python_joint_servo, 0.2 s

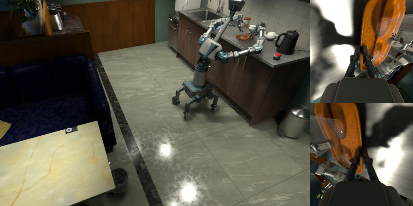R joints 138 25 -73 75 118 -93 61, 605 -37 250, 0 49 -87, -1 -87 -49, 6. L joints 146 35 -88 76 131 -90 48, 610 114 251, -1 -52 -86, -1 -86 52, 6. Torso joints 49. Base. Camera -1318 -1847 1207, 27 72 -64, 94 -35 0
right.servo_j([2.402, 0.445, -1.269, 1.307, 2.064, -1.631, 1.058])
right.gripper.move(0.006)
left.servo_j([2.551, 0.617, -1.538, 1.318, 2.279, -1.575, 0.843])
left.gripper.move(0.006)
torso.move(0.049)
base.move(0.000, 0.000, 0.000)

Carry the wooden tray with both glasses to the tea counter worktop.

right.servo_j([2.380, 0.465, -1.271, 1.363, 2.055, -1.613, 1.081])
right.gripper.move(0.000)
left.servo_j([2.535, 0.640, -1.538, 1.377, 2.266, -1.550, 0.861])
left.gripper.move(0.000)
